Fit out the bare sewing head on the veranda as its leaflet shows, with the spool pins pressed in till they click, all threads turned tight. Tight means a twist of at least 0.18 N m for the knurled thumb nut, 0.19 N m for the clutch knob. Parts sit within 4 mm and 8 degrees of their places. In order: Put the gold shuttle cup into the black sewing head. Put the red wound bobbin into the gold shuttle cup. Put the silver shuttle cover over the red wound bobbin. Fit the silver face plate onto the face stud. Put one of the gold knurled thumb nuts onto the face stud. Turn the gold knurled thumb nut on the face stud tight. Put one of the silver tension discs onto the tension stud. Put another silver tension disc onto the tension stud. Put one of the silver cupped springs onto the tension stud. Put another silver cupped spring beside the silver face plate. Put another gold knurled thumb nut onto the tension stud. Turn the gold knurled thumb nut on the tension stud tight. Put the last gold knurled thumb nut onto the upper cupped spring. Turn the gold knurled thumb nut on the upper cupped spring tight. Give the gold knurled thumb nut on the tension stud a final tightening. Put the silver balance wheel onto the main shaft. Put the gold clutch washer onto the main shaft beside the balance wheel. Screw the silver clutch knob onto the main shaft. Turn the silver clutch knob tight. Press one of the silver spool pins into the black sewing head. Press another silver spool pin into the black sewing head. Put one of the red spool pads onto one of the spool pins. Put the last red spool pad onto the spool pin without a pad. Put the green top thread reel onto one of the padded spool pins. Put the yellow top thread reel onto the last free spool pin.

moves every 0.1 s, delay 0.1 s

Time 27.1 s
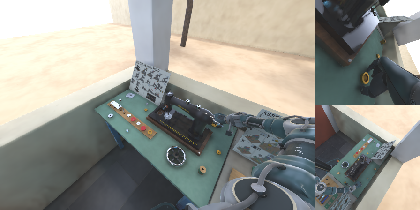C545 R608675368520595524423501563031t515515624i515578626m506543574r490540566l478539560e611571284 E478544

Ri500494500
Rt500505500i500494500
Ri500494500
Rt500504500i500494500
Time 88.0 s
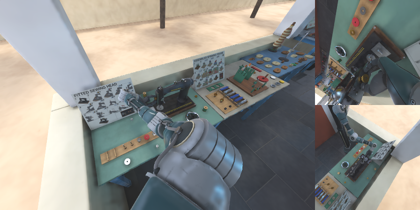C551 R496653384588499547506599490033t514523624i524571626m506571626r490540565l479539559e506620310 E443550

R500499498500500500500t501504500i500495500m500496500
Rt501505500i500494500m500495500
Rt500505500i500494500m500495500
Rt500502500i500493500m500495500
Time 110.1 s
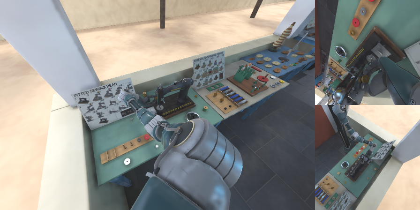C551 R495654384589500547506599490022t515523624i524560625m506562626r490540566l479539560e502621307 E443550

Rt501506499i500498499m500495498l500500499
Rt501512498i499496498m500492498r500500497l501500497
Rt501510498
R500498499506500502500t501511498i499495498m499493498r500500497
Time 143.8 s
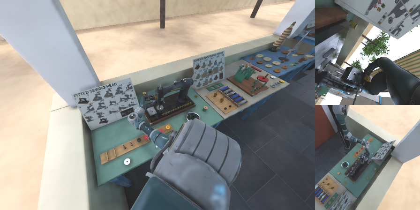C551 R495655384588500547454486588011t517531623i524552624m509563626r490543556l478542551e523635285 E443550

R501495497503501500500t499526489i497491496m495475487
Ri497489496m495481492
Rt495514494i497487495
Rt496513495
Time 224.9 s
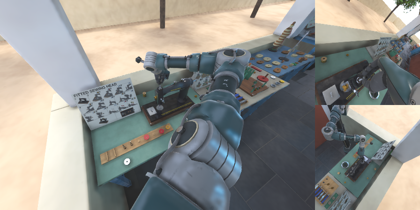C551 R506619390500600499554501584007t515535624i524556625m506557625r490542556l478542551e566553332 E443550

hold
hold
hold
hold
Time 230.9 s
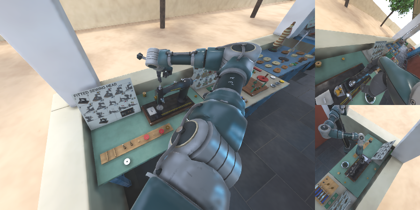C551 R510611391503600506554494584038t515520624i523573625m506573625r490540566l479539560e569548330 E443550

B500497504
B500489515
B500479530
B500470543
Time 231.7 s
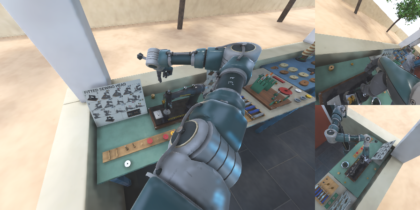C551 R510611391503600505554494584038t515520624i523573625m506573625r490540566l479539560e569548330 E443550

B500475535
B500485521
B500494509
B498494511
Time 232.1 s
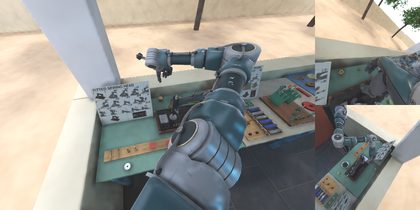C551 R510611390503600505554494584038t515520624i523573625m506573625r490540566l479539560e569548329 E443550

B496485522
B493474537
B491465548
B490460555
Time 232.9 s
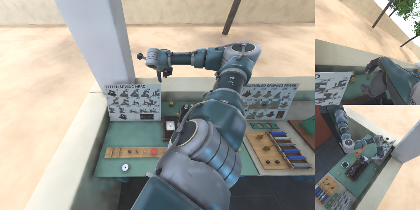C551 R510611391503600505554494584038t515520624i523573625m506573625r490540566l479539560e569548330 E443550

B495482525
B498492511
hold
hold
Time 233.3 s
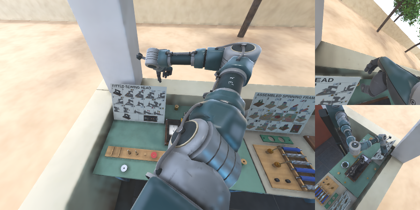C551 R510611390503600505554494584038t515520624i523573625m506573625r490540566l479539560e569548329 E443550

hold
hold
hold
hold
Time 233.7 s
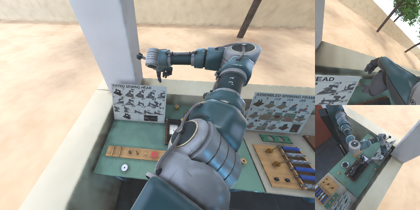C551 R510611391503600506554493584038t515520624i523573625m506573625r490540566l479539560e570548330 E443550

hold
hold
hold
hold
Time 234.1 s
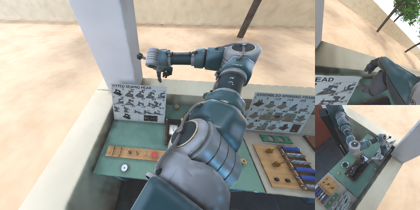C551 R510611391503600506554493584038t515520624i523573625m506573625r490540566l479539560e569548330 E443550

hold
hold
R509507498
R518516498500501500500
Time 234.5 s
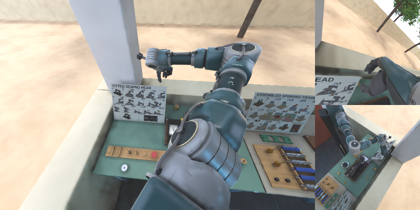C551 R510611391503600506554494584038t515520624i523573625m506573625r490540566l479539560e570547330 E443550

R529525498500502500500
R536532498500504500500
R540536498500506501500
R540536497500509501500
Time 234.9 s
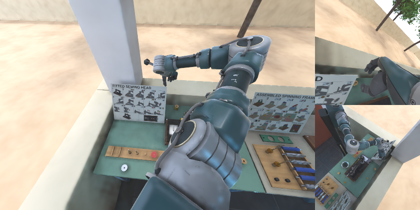C551 R523623391504600505557494582038t515520624i523573625m506573625r490540566l479539560e573540327 E443550

R541536496499511501500
R541536496499513501500
R542535497499514501500
R542534497499514501500
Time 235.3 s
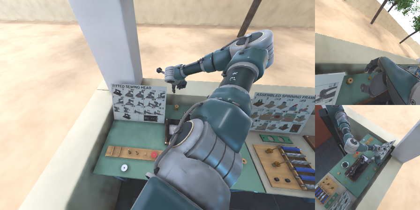C551 R538637390503600504568495573038t515520624i523573625m506573625r490540566l479539560e573540326 E443550

R543533498499514501500
R543532498499514501500
R544531499499513500500
R545530500500512500500
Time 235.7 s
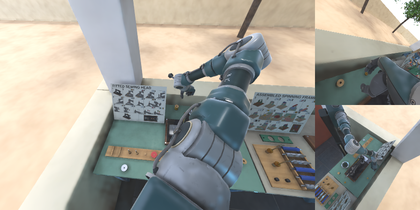C551 R556651389502600501581498558038t515520624i523573625m506573625r490540566l479539560e572543328 E443550

R545530500500511500500
R545530501500511500500
R543532500499511501500
R540535501499510501500
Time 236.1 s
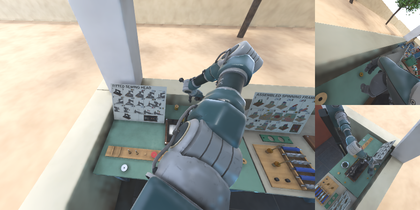C551 R575664390502600500590499544038t515520624i523573625m506573625r490540566l479539560e570549330 E443550

R534539501500508500500
R527541500500506500500
R516536499500504500500
R507526498
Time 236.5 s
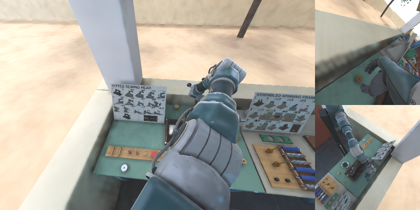C551 R590680390500600499595500532038t515520624i523573625m506573625r490540566l479539560e566564332 E443550

R501513498
R500504498
hold
hold
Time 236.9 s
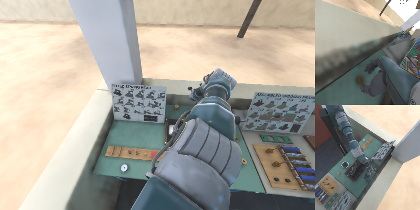C551 R592688391500600499595500531038t515520624i523573625m506573625r490540566l479539560e563573331 E443550

hold
hold
R498498498
hold
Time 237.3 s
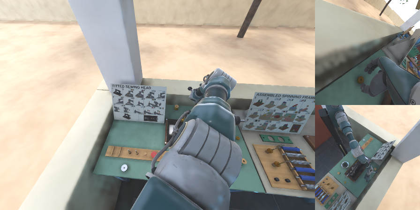C551 R592688391500600499595500531038t515520624i523573625m506573625r490540566l479539560e563573331 E443550

hold
hold
hold
hold
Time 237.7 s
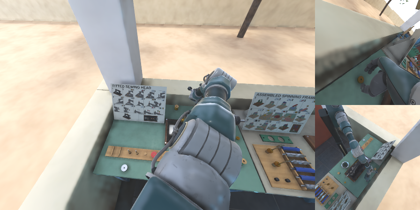C551 R591688390500600499595500531038t515520624i523573625m506573625r490540566l479539560e563572331 E443550

hold
hold
hold
hold
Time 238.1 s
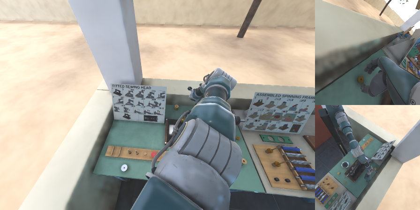C551 R591688391500600499595500531038t515520624i523573625m506573625r490540566l479539560e563572331 E443550

hold
hold
hold
hold
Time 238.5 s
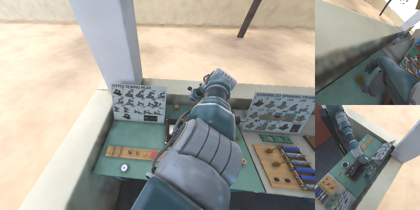C551 R591688390500600499595500531038t515520624i523573625m506573625r490540566l479539560e563572331 E443550

hold
hold
hold
hold
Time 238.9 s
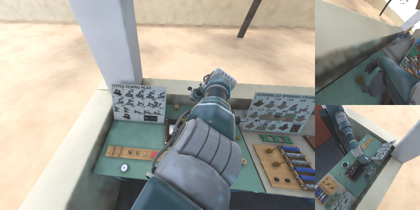C551 R591688390500600499595500531038t515520624i523573625m506573625r490540566l479539560e563572331 E443550

hold
hold
hold
hold
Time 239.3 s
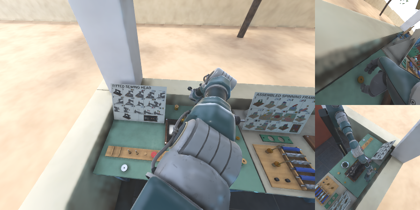C551 R591688390500600499595500531038t515520624i523573625m506573625r490540566l479539560e563572331 E443550

hold
hold
hold
hold
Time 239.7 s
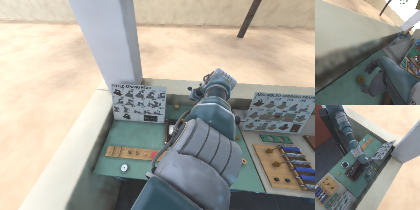C551 R591688390500600499595500531038t515520624i523573625m506573625r490540566l479539560e563572331 E443550

hold
hold
hold
R499508498
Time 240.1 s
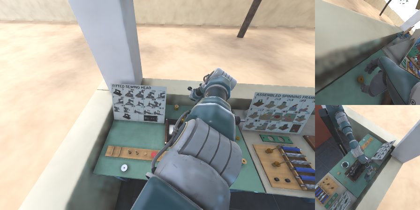C551 R591688390500600499595500531038t515520624i523573625m506573625r490540566l479539560e563572331 E443550

R499517498
R499521497
R500518498
R499511498
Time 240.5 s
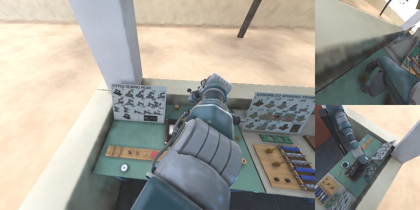C551 R591694390500600499595500531038t515520624i523573625m506573625r490540566l479539560e561581330 E443550

hold
hold
hold
hold
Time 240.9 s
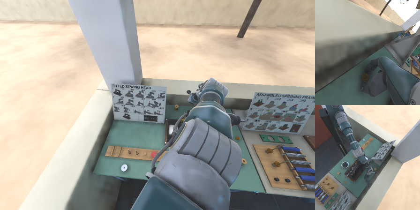C551 R591696390500600499595500531038t515520624i523573625m506573625r490540566l479539560e560583330 E443550

hold
hold
Ri501501500
hold
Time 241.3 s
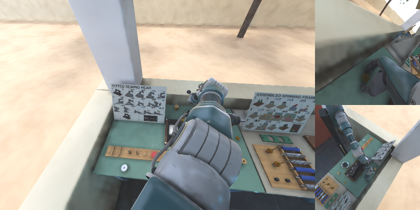C551 R591696390500600499595500531038t515520624i523573625m506573625r490540566l479539560e560583330 E443550

Rt500503500i500496500m500497500
Rt500509500i500495500m500491500
Rt500509500i500495500m500493500
Rt500503500i500495500m500495500
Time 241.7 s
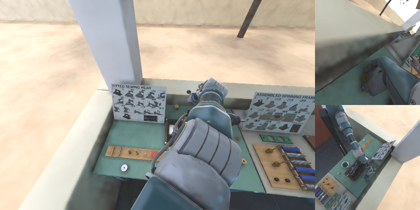C551 R591696390500600499595500531031t515524624i524570625m506570625r490540566l479539560e560583330 E443550

Rt500503500i500495500m500497500
Rt500503499i499497499m500498499l500500499
Rt501512497i499495498m500494498r500501498l501500497
Rt501514496i499495498m500493497r500500497
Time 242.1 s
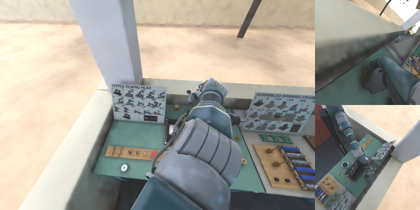C551 R591696390500600499595500531021t515529624i524565625m506565625r490540566l478539559e560583330 E443550

Ri499494499r500500497
Rm500493498r500500497l501500497
R499496498t501513496i499493498r500500497
R498486498t501514496m499492497r500500497
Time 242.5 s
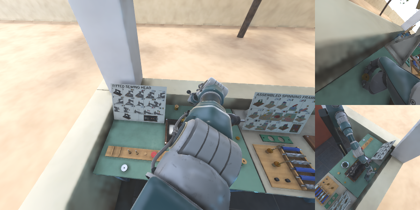C551 R591696390500600499595500531018t515531624i523564625m507564625r490540562l479539556e560582330 E443550

R493474497500497500500r500500497l500500498
R483465496500490500500t501515496l500500498
R471462494499483500500i499493498m500492497r500501497l500501498
R462462492499478500500t501517495i499492498m500491497
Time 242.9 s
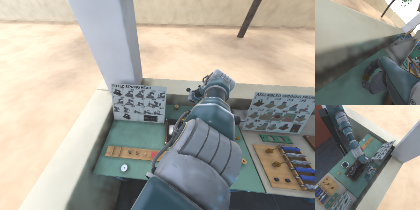C551 R588688390501600499593500537018t515531624i523564625m506563625r490540559l479539553e564571331 E443550

R456466491499474501500l500501499
R453470491499472501500t501516495r499501499l500501499
R452472491499472501500t501514496i499493498m500492497
R451473491499472501500t501513496i499494498r500501499l500501499
